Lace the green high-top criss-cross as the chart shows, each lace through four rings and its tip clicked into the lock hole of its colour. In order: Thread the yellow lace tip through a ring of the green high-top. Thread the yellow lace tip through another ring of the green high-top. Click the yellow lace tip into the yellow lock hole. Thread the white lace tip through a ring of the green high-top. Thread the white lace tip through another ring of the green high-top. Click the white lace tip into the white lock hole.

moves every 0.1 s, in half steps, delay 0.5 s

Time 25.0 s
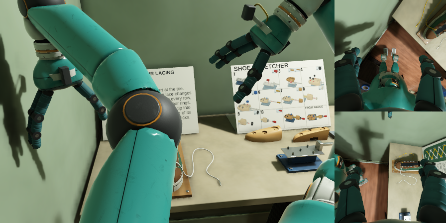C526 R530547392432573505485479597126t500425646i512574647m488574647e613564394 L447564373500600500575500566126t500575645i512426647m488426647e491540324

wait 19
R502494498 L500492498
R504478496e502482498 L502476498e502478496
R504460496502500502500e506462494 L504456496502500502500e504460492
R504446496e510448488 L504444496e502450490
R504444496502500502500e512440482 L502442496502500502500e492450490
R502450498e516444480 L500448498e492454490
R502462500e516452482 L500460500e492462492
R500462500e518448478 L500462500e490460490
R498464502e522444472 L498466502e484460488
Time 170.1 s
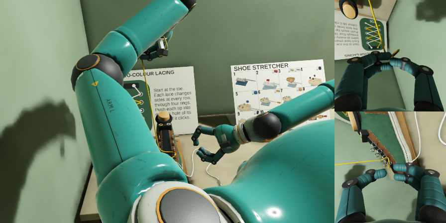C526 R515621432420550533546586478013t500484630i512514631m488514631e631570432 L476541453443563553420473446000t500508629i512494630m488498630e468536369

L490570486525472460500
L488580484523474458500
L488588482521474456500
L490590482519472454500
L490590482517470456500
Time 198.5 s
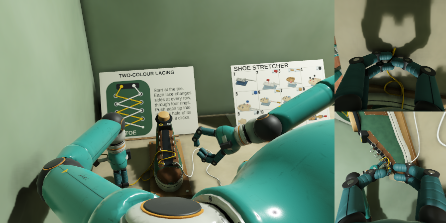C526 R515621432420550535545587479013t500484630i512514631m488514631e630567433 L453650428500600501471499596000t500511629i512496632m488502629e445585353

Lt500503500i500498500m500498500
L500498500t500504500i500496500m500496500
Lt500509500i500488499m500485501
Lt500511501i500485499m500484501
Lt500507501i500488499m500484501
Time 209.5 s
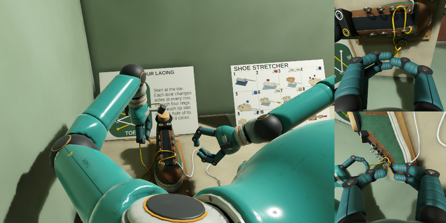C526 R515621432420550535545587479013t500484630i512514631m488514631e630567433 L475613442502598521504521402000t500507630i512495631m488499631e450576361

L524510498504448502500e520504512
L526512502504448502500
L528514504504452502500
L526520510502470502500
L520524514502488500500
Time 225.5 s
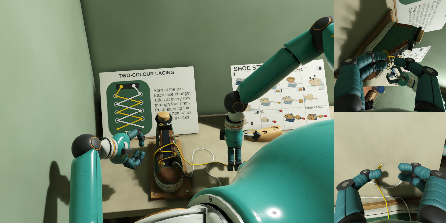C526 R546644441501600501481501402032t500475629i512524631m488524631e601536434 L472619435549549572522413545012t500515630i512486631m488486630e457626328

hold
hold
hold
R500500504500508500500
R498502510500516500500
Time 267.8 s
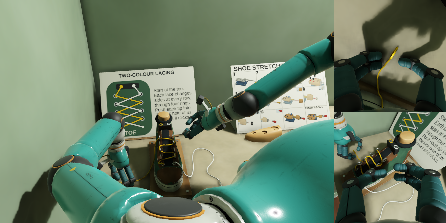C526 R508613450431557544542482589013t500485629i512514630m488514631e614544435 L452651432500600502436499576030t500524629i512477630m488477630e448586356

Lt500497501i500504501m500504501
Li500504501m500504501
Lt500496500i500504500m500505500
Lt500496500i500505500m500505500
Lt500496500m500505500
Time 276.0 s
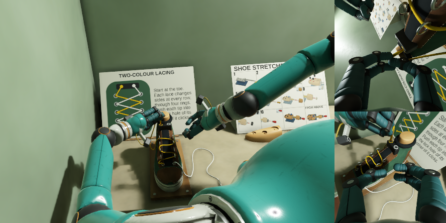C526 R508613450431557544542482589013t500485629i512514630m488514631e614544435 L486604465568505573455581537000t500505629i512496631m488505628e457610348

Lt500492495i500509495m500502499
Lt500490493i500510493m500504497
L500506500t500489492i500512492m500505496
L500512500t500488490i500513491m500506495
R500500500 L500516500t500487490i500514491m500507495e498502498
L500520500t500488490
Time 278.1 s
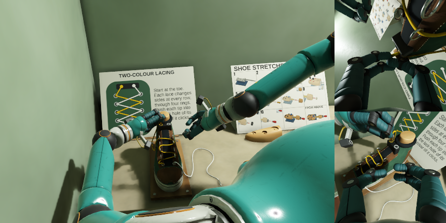C526 R508613450431557544542482589013t500485629i512514630m488514631e614544435 L486606464569505573455581537000t500501628i512494632m488504628e457611348

Li500512492
hold
hold
L500508500t500490492i500513491
L500510500
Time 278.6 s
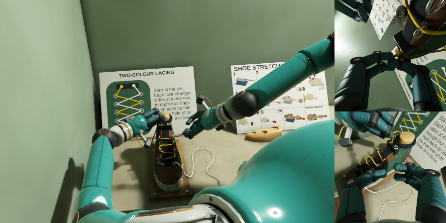C526 R508613450431557544542482589013t500485629i512514630m488514631e615544435 L486605465569505573455581537000t500501627i512498631m488504627e457610348

L500512500
hold
L498512500
hold
hold
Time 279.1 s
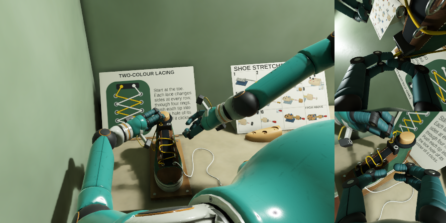C526 R508613450431557544542482589013t500485629i512514630m488514631e614544435 L486605465569505573455581537000t500500627i512498631m488504628e457610348

L498516500
L496518498
L496520498
L496520500t500493495i500511492m500506497
Lt500496497i500510493m500504498
Lt500495496
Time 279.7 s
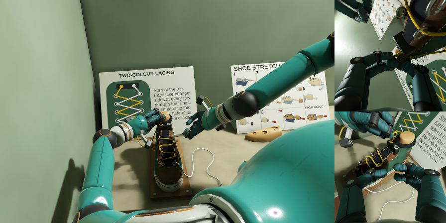C526 R508613450431557544542482589013t500485629i512514630m488514631e614544435 L487606465569504573455581538000t500500627i512498632m488503628e458611348

Lm500506497
Li500507495
Lt500506503i500494501m500493503
hold
hold
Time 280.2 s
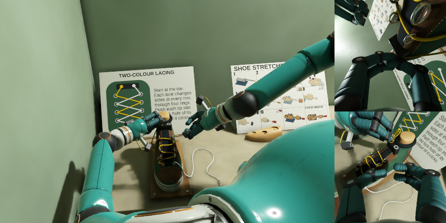C526 R508613450431557544542482589013t500485629i512514630m488514631e614544435 L486609464568505573455581537000t500499627i512501630m488503628e458612348

hold
hold
Li500497501
hold
L500504500t500506503i500496501m500495503
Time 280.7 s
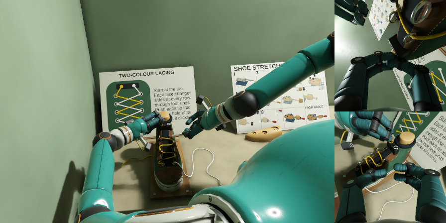C526 R508613450431557544542482589013t500485629i512514630m488514631e615544435 L486608464568505573455581537000t500500627i512499630m488500628e458611348

hold
Lt500507503i500495501m500494503
L502502500
Lt500507503m500493503
hold
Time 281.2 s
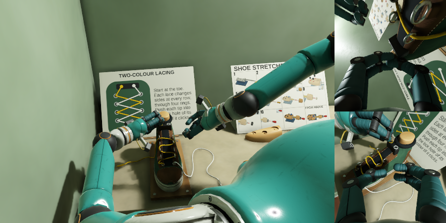C526 R508613450431557544542482589013t500485629i512514630m488514631e615544435 L486608464568505573455581537000t500500626i512499630m488500628e458611348

Lt500507503
Li500494502
Lt500508503m500493503
hold
Lt500508503
Li500493502m500492504
Lt500508503
L498498498t500512504i500489503m500488505
L494494496t500521505i500481504m500479505
L484486490500504506500t500525505i500473504m500476504
L476478482500508512500t500520503i500480501m500481501
L476474480498518526500t500511501i500489500m500490500
L478480480495528540500t500503501m500496500
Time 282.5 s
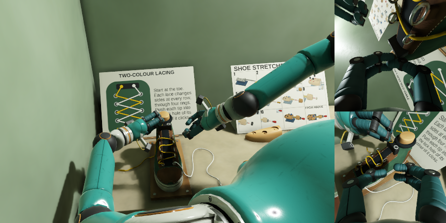C526 R508613450431557544542482589013t500485629i512514630m488514631e614544435 L486609464569505573455581537000t500503625i512498628m488497627e458612348

L480484482493532546500t500499500i500500499m500500499
L480492482493532546500t500498499i500502499m500501499
L478496482495532546500t500498499m500502500
L478502482493532548500
L478506484493532548500t500498500i500501500
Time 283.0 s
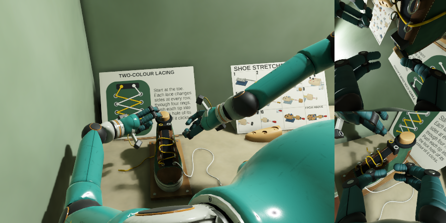C526 R508613450431557544542482589013t500485629i512514630m488514631e615544435 L481604459575520563445572543040t500530630i512473631m488472631e451602349

L480510484493532548500i500501500m500501500
L482514484493532548500m500501500
L482516486495534548500i500501500
L482520486495534548500t500499500i500501500m500502500
L482522484493532548500m500501500
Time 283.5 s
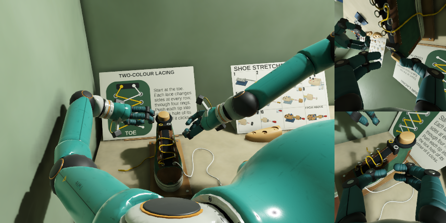C526 R508613450431557544542482589013t500485629i512514630m488514631e614544435 L475604454573557538433546558036t500527629i512474631m488474631e450581359

L482526480493532548500
L482530478495532548500
L482538474495528544500e484504490
L485544470495524538500
L487548468495522532500
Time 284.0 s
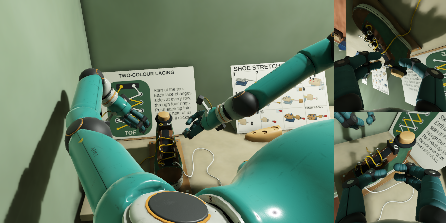C526 R508613450431557544542482589013t500485629i512514630m488514631e614544435 L470610449547587515439520577033t500525629i512476630m488476631e458568367

L487548470496520528500
L490536476498516520500
L494524484498510514500
L496512492
L500504498500502502500
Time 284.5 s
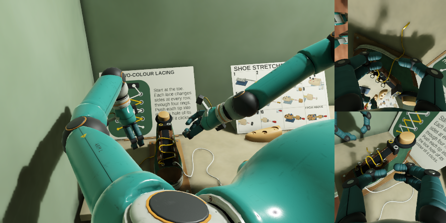C526 R508613450431557544542482589013t500485629i512514630m488514631e614544435 L464621441512599503457502590032t500525629i512476630m488476631e454570364

hold
hold
hold
hold
hold
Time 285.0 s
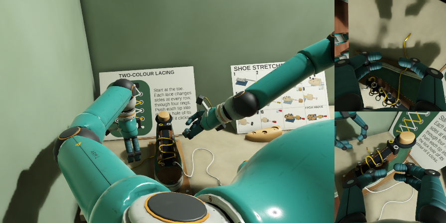C526 R508613450431557544542482589013t500485629i512514630m488514631e614544435 L462627437500600501465499594032t500525629i512476630m488476631e452573362

L500498500
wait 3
L496508506502498500500t500496500i500505500m500505500
L490520512504494500500
L484538520508490502500t500496500i500505500m500505500
L480550528512488502500t500499500i500500501m500501500
L475558532512486502500t500500499i500501499m500502499
L475558532512484504500t500499500i500501500m500501500
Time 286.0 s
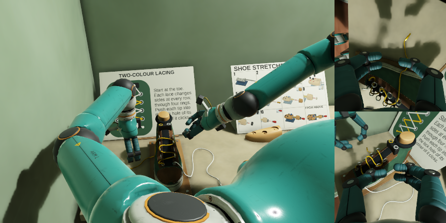C526 R508613450431557544542482589013t500485629i512514630m488514631e614544435 L462627437500600502465498594032t500525629i512476630m488476631e452573362

L480554526510488504500t500500499i500502499m500502499
L486546520508494502500t500498499i500503499m500503499
L494538510t500499500i500501500m500501500
L500528502t500499501i500500501m500499501
L500518500i500499501
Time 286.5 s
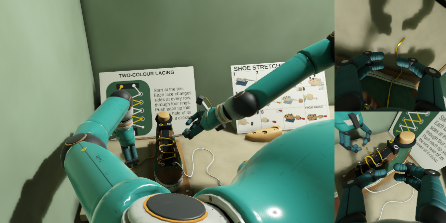C526 R508613450431557544542482589013t500485629i512514630m488514631e614544435 L457640445498599510455490589024t500521629i512480630m488481630e456579364

L500512500
Lm500499500
Li500499501
hold
Li500498502
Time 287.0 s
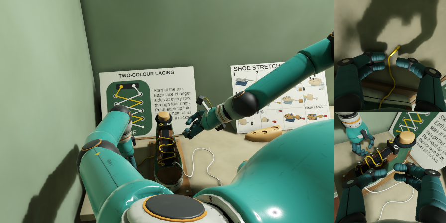C526 R508613450431557544542482589013t500485629i512514630m488514631e614544435 L454650448496599514451486586021t500520629i512482630m488482630e461583366

Lm500498501
hold
Li500497502
Li500497503
Lt500495500i500502502m500503501
L498508500i500503502m500504501
Lt500495500i500504501
Lt500496500i500504501m500505500
Lt500497500i500504501m500504501
Lt500497500m500504501
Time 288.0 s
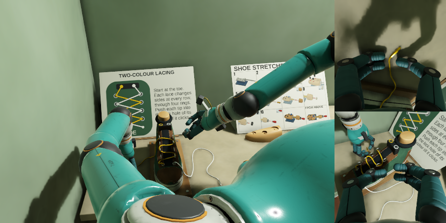C526 R508613450431557544542482589013t500485629i512514630m488514631e614544435 L454651448496599514451486586021t500520630i512482630m488482630e461583366

Lt500496500i500503502m500504501
Lt500496500i500503502m500504501
Lt500496500i500503502m500504501
Lt500496500i500503502m500504501
L498506500t500496499i500504501m500504500
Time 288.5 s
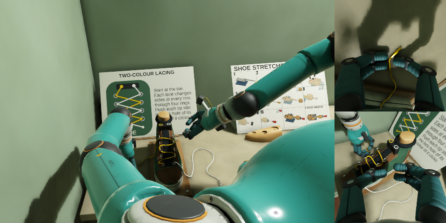C526 R508613450431557544542482589013t500485629i512514630m488514631e614544435 L454651448496599514451486586007t500513630i512489629m488489630e461583366

Lt500495499i500504501m500504500
Li500499501m500504500
Lt500498500m500504500
Lt500498498i500501500m500502499
Lt500496497i500503499m500503498
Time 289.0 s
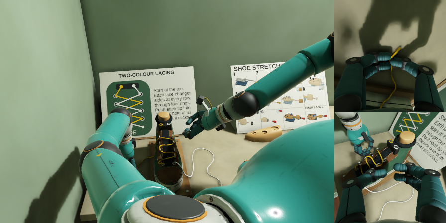C526 R508613450431557544542482589013t500485629i512514630m488514631e614544435 L454651448496599514451486586000t500508630i512494630m488495630e461583366

Lt500495496i500505498m500504497
hold
hold
L498500500
L498490500
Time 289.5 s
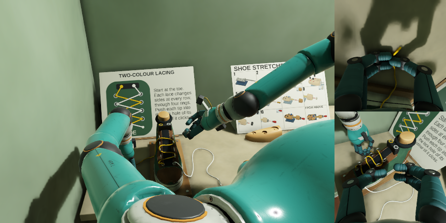C526 R508613450431557544542482589013t500485629i512514630m488514631e614544435 L454651448496599514451486586000t500507630i512495630m488497631e461583366

L498476494
L500466488t500496498i500503499m500503499
L500474486t500497498i500501499m500502499
L502486490
L502494496
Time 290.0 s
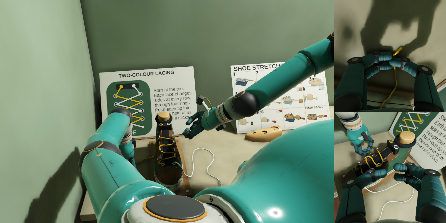C526 R508613450431557544542482589013t500485629i512514630m488514631e614544435 L454651448496599514451486586000t500507630i512496630m488497630e460583365

Li500502499
hold
hold
L504488502500498496500
L510472502502496494500
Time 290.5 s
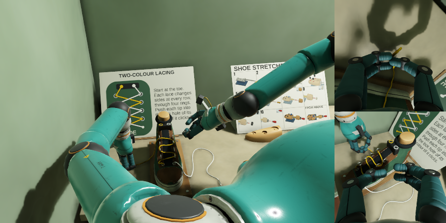C526 R508613450431557544542482589013t500485629i512514630m488514631e614544435 L454644445496599514451486586000t500507630i512495631m488497631e454582362

L518450504504494490500
L524434506504494484500e486470500
L528422508504492480500
L530418508504492478500
L532418513504490474500
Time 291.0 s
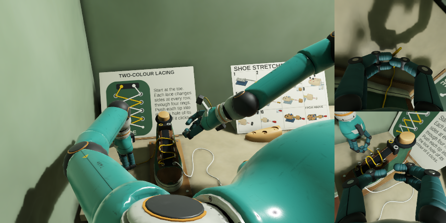C526 R508613450431557544542482589013t500485629i512514630m488514631e614544435 L455642446498599515450486585000t500507630i512495631m488497631e454580362

L530422516507486468500
L526432516509484460500
L522442516511482454500
L520452518513480452500
L520458516513480452500
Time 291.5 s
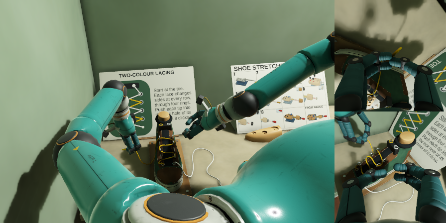C526 R508613450431557544542482589013t500485629i512514630m488514631e614544435 L463622448513597519442492581000t500507630i512495631m488497631e451572362

L520462516513480452500
L520468516513480452500
L520474514511480452500
L520478514511480452500e490546478
L522486516513480452500e494554476
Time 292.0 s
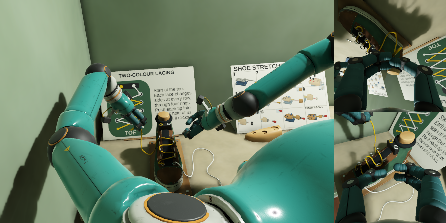C526 R508613450431557544542482589013t500485629i512514630m488514631e614544435 L470604453546582533430511571000t500507630i512495631m488497631e448574360

L522494516513480452500
L524502514513480452500t500496498m500503499
L526506514513480452500i500503498m500503498
L528514516513480452500t500496497m500504498
L528520518513482456500t500495497i500504498
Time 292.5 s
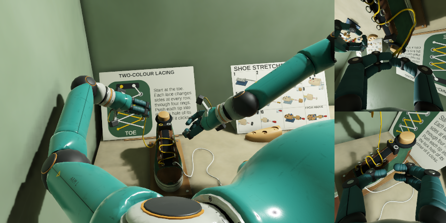C526 R508613450431557544542482589013t500485629i512514630m488514631e614544435 L476595457569551552428537559000t500507630i512495631m488497631e446586354

L524528516508488470500
L518530510504492484500t500496497i500503498m500503498
L510524506502496492500t500498499i500502499m500502499
L504518502
hold
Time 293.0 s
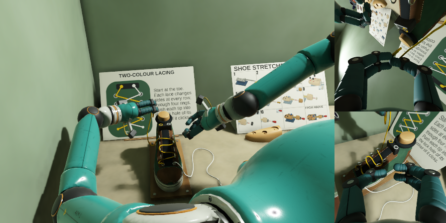C526 R508613450431557544542482589013t500485629i512514630m488514631e614544435 L483596462572511569440561552000t500506630i512495631m488497631e454606349

hold
hold
hold
hold
hold
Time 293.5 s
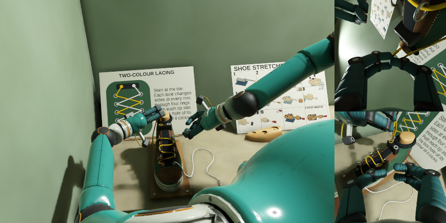C526 R508613450431557544542482589013t500485629i512514630m488514631e614544435 L486602465569500573445566552000t500506630i512495631m488497631e459611348

L500500500496500502500
L500502500490500504500
L500504500480500506500
L500506500476500508500
L500506500482500506500
L502512500
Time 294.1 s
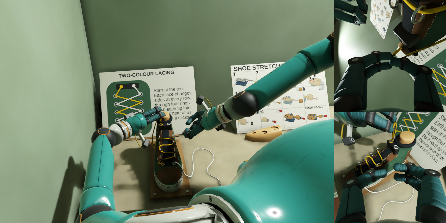C526 R508613450431557544542482589013t500485629i512514630m488514631e614544435 L486602465569501573445566551000t500506630i512495631m488497631e458611348

L500512500
L500510500
L500508500t500497498i500503498
L500508500m500503499
Lt500497497m500503498
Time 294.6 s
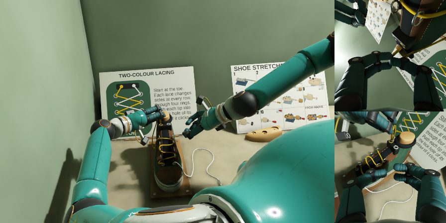C526 R508613450431557544542482589013t500485629i512514630m488514631e614544435 L486604465568515571442571541000t500506630i512495631m488497631e455607349

Lt500496497i500505497m500504498
hold
Lt500496497
hold
hold
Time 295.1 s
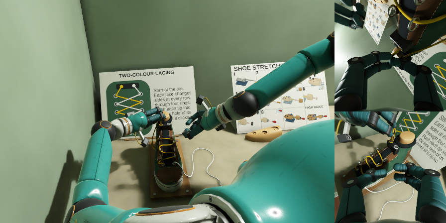C526 R508613450431557544542482589013t500485629i512514630m488514631e614544435 L486605465568515571442571541000t500506630i512494632m488497631e455607349

L498504500496500504500
L498504500492500508500
L500504500486500514500e478472504
L500504500480500518500
L500504502478500522500
L500504502478500524500
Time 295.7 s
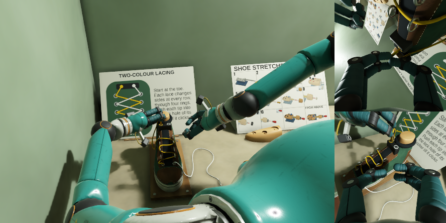C526 R508613450431557544542482589013t500485629i512514630m488514631e614544435 L486605465568517571441571540000t500505629i512494632m488497631e455607349

L498504502478500524500
L498504500478500520500
L498504500482500516500
L498504500490500512500
hold
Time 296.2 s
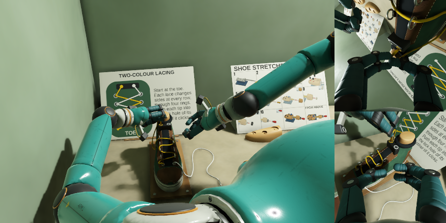C526 R508613450431557544542482589013t500485629i512514630m488514631e614544435 L486606465563540566430565528000t500505629i512494632m488497631e449596352

L498504500498500502500
L500504500498500500500
hold
hold
hold
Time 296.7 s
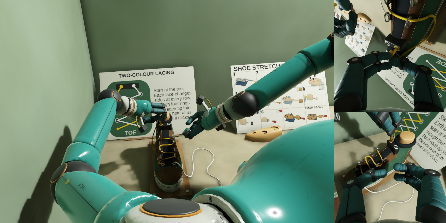C526 R508613450431557544542482589013t500485629i512514630m488514631e614544435 L486606465557555560422559520000t500505629i512494632m488497631e449588356

L500508500
L502512500
L502516500
L500518500
hold
hold
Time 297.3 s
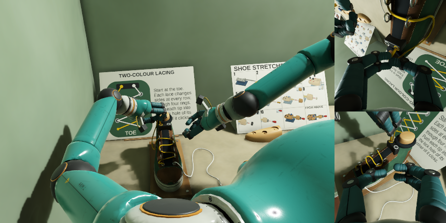C526 R508613450431557544542482589013t500485629i512514630m488514631e614544435 L486606465557556560422559519000t500505629i512494632m488497631e449588356

L500514500
hold
hold
hold
hold
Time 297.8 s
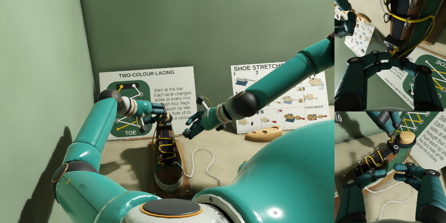C526 R508613450431557544542482589013t500485629i512514630m488514631e614544435 L486607465557555560422559520000t500505629i512494632m488497630e450589356

L500510498
L498514498
L498518500
L498522500
hold
